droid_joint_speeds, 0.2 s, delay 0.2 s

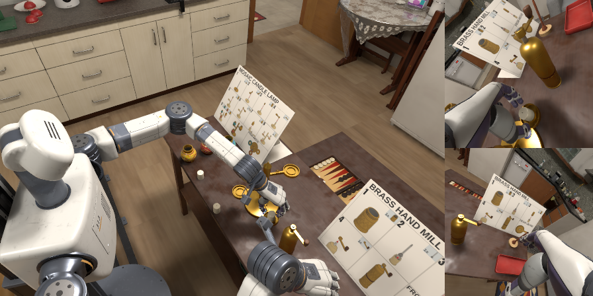R joints 78 48 -43 98 61 -99 34, 600 -291 311, 0 0 -100, 100 0 0, 96, tips 15 -12 123, 21 106 124, 4 106 125, -13 107 122, -28 104 102. L joints 87 25 -94 83 65 -55 37, 658 37 97, 0 3 -100, -88 47 2, 41, tips 15 -19 124, 23 -75 125, 6 -75 125, -10 -41 65, -21 -39 59. Torso joints 585. Base. Camera 360 -503 1044, 15 68 -72, 98 -21 0

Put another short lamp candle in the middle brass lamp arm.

[0.00, 0.00, 0.00, -0.01, 0.00, 0.01, 0.00, 0.00, 0.000, 0.000, 0.000, 0.000, 0.000, 0.000, 0.000, 0.000, 0.000, 0.000, 0.000, 0.000, 0.000, 0.000, 0.000, 0.14, 0.47, 0.05, 0.82, 0.07, -0.15, 0.12, 0.58, 0.000, 0.000, 0.000, 0.000, 0.000, 0.000, 0.000, 0.000, 0.000, 0.000, 0.000, 0.000, 0.000, 0.000, 0.000, 0.001, 0.000, 0.000, 0.00]
